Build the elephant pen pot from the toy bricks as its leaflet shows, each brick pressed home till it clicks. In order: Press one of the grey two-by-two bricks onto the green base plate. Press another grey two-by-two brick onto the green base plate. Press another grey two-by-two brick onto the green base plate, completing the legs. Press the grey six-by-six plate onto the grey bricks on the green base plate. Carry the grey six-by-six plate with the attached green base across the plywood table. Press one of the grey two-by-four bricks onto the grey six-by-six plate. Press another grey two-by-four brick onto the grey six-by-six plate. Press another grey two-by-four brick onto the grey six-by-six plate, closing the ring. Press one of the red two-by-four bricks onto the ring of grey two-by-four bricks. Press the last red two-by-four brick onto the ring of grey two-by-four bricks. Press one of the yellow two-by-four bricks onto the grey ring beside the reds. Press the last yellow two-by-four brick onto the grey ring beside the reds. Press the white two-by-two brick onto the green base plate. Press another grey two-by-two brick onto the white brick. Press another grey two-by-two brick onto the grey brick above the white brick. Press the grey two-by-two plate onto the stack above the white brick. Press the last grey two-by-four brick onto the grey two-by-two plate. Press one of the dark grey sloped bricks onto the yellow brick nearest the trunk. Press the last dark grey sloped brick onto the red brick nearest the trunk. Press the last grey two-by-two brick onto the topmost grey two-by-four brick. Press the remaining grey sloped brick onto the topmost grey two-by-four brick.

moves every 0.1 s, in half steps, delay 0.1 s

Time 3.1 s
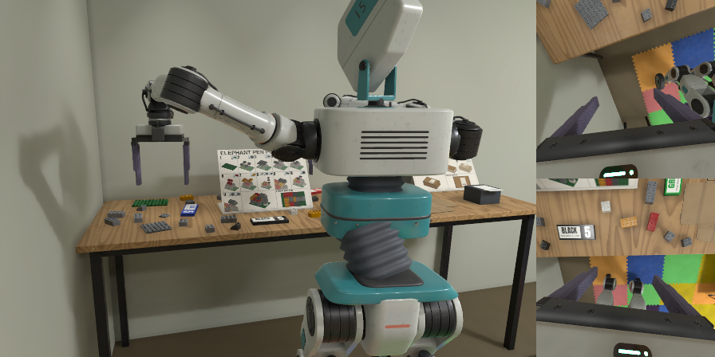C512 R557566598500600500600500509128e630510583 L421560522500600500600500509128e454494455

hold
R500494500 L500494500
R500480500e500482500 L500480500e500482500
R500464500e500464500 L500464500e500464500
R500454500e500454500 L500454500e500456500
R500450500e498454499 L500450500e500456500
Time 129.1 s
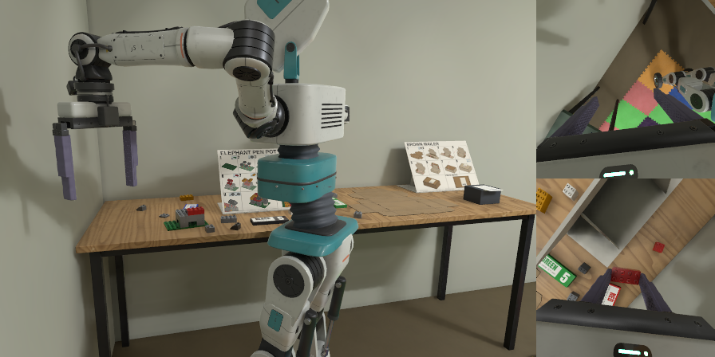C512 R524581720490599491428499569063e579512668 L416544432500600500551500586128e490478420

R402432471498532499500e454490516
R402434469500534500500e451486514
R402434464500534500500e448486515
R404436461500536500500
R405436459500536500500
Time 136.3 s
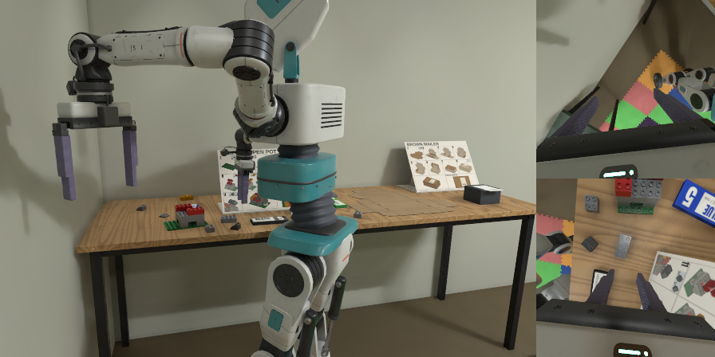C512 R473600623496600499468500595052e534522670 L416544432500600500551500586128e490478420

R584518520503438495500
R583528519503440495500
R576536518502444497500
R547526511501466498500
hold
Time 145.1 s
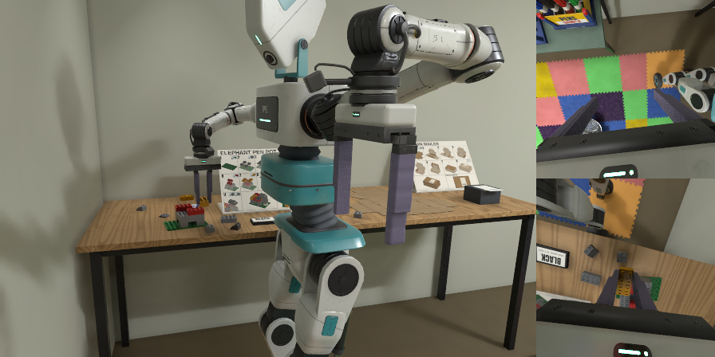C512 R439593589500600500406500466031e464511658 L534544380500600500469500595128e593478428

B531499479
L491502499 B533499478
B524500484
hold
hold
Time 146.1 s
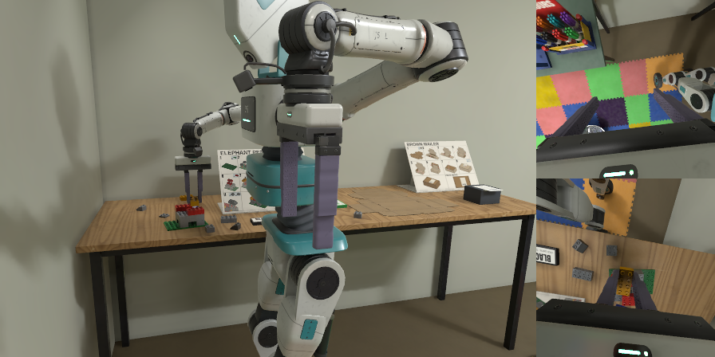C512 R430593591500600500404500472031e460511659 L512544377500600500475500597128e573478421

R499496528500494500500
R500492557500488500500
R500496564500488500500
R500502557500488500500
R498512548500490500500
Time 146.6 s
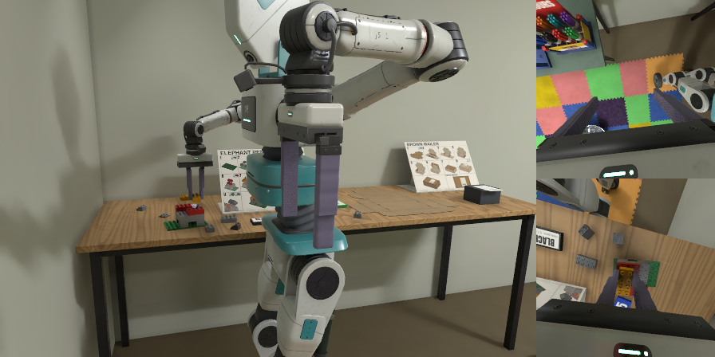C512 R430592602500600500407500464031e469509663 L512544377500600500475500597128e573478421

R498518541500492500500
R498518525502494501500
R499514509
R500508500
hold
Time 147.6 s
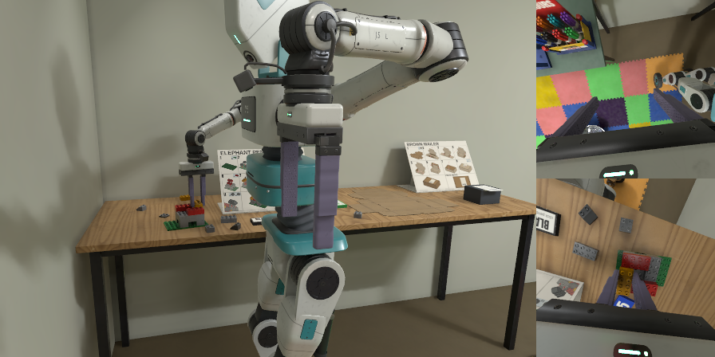C512 R430601609500600500409500459031e474508664 L512544377500600500475500597128e573478421

R499506497
R498506499
R500504500
R500506500
R500512500498500499500
R500520500
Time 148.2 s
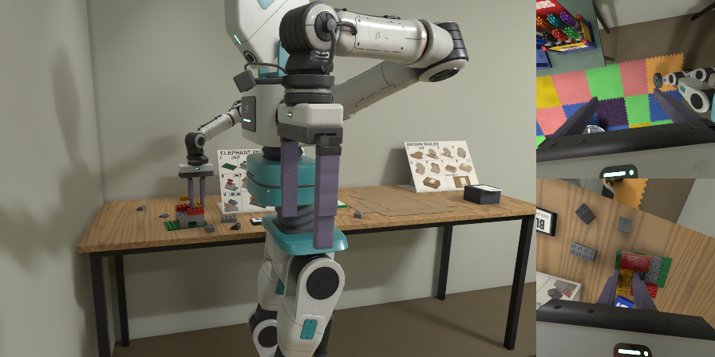C512 R429603609500600500409500459031e473509664 L512544377500600500475500597128e573478421

R501526498497500498500
R501530498495500497500
R500526500
hold
hold
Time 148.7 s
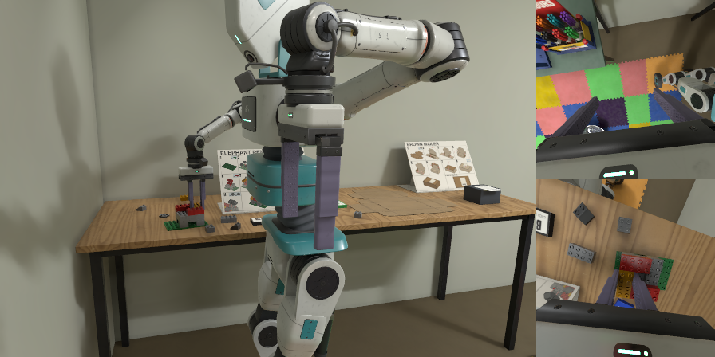C512 R429606608501600498409500459032e472509663 L512545377500600500475500597128e573478421

R502508501503500499500
R501502503504500500512
hold
hold
R499502502502500501500
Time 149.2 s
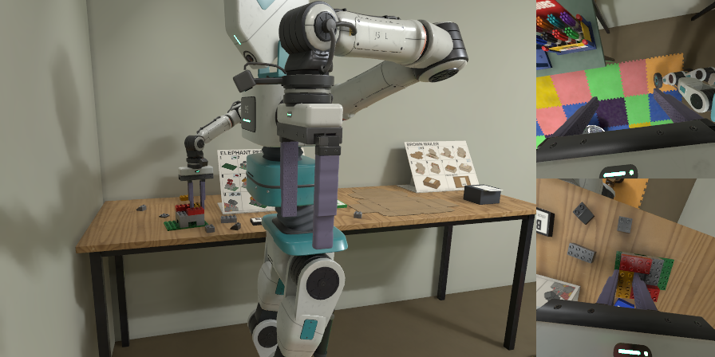C512 R429606609501600499409500459031e472509663 L512544377500600500475500597128e573478421

hold
hold
R503494499
R501470498
R499450502500500500460
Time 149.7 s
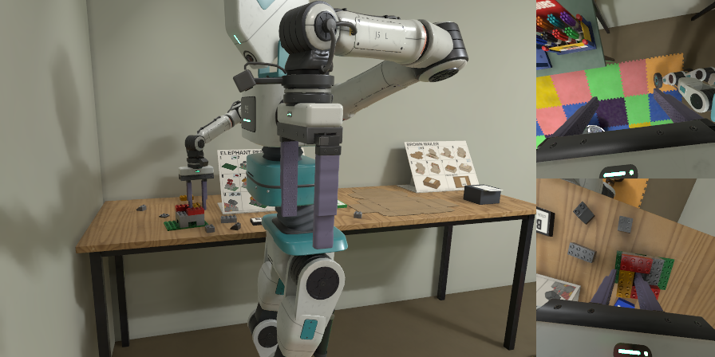C512 R429605609501600500409500459043e472509663 L512544377500600500475500597128e573478421

R493462515500500500460
R488484526500500500460
R482498531500500500468
R484504530
R491508518
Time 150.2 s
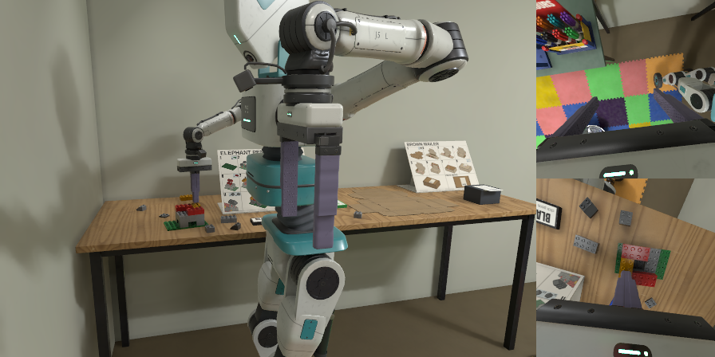C512 R426598614500600499409500459000e477507665 L512544377500600500475500597128e573478421

R498512506
R500516500
R500520500
R500524500
R501530498
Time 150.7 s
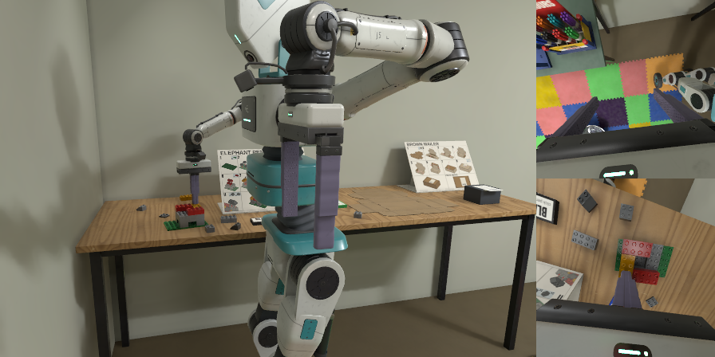C512 R426600616500600500409500459000e477507665 L512544377500600500475500597128e573478421

R501532498
hold
hold
R500516500
R501498503499502497540
R490478512498510499540
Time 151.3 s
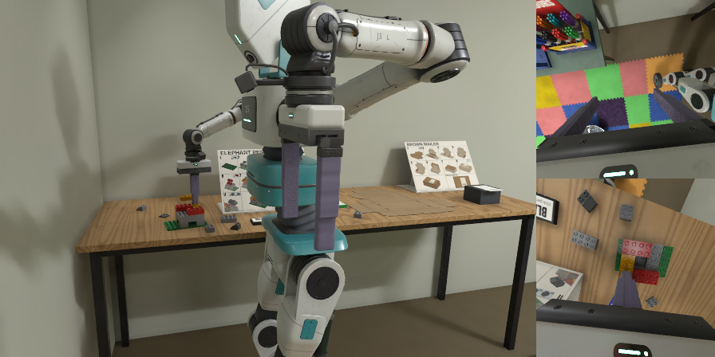C512 R426600616500600500409500459000e477507665 L512545377500600500475500597128e573478421

R477462528500522500540
R459474554500540500540e510500504
R443498580500556500540e501504503
R438512594500562500540e496502500
R442516598502564501540e488502500
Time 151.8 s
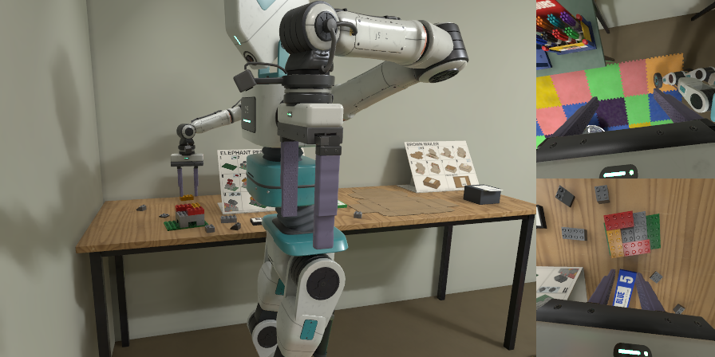C512 R415596630501600499400501493057e479507665 L512544377500600500475500597128e573478421

R451518604502564501540e487504499
R455518609502564501528
R462518613502564501500
R466518613502562501500
R473516618502560501500
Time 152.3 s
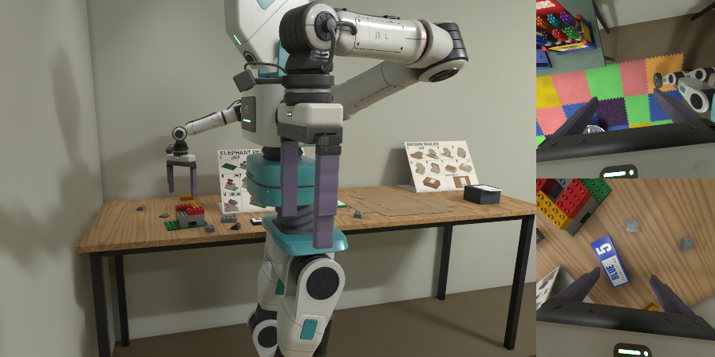C512 R404600656501600499412501547116e474508664 L512544377500600500475500597128e573478421

R479518619502560501500
R487524617503558499500
R491530608504554500500
R495532572503536502500
R499528535502516501500
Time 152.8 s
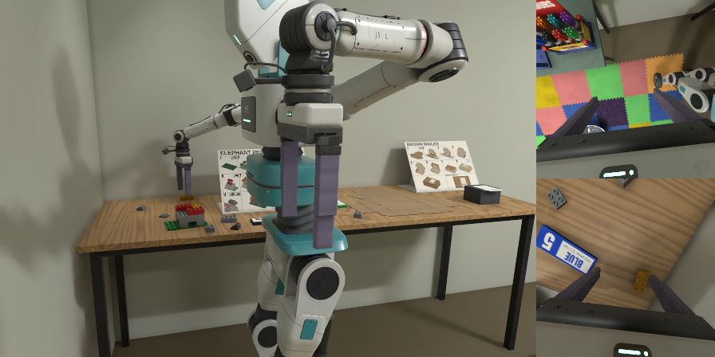C512 R399607690500600499454501589116e463513660 L512544377500600500475500597128e573478421

R500516512
hold
hold
hold
hold
R502518501
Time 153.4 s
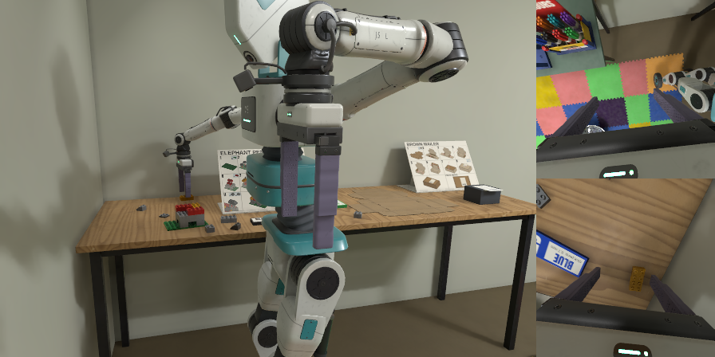C512 R398610692500600500457500590116e459515658 L512544377500600500475500597128e573478421

R502534501e482506491
R500534500e480508490
R497520501500500500460
R502512501500500500460
R500504500502498501460
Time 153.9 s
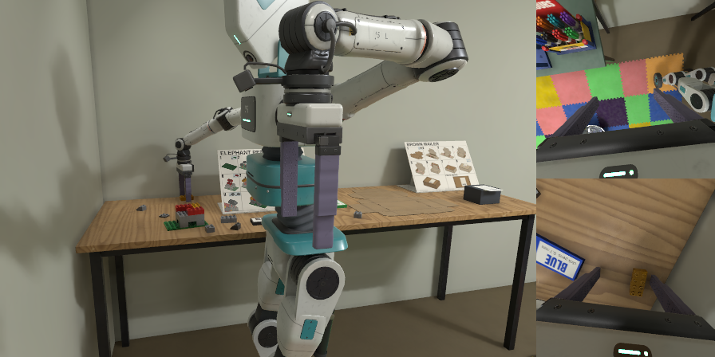C512 R399616692500600500457501590116e456517657 L512544377500600500475500597128e573478421

hold
R500498500500500500460
R500500500500500500460
R498500499500500500460
R500500500500500500464
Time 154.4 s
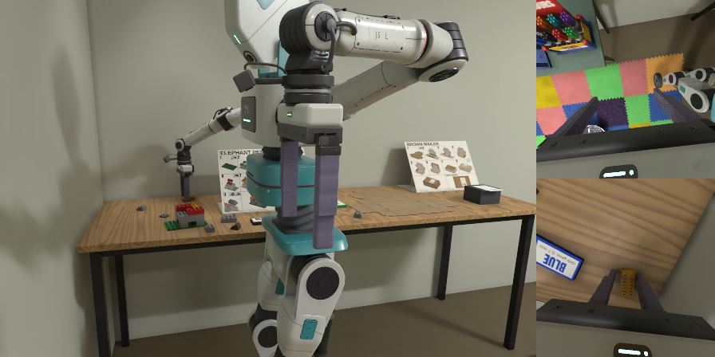C512 R399617692500600500456500590036e457517657 L512544377500600500475500597128e573478421

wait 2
R500498500
R500486500
R498472492500504500500
R490458456498520499500
R482450416498536499500
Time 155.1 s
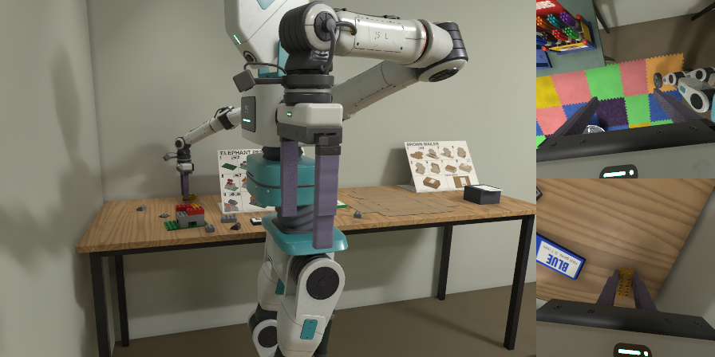C512 R399615692500600500456500590031e458515658 L512544377500600500475500597128e573478421

R481454391500546500500
R485464382500552500500
R492470379498554499500
R499472379498556499500
R508472379498556499500
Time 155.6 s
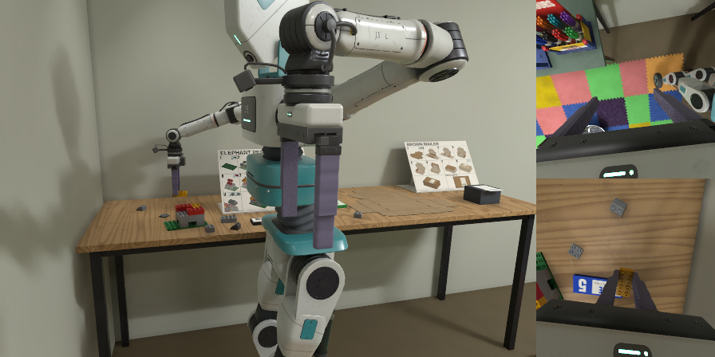C512 R394602663500600501498499600031e466510661 L512544377500600500475500597128e573478421

R516472378498558499500
R522472379497560501500
R528472381497560501500
R538476384497562498500
R546480387497564498500
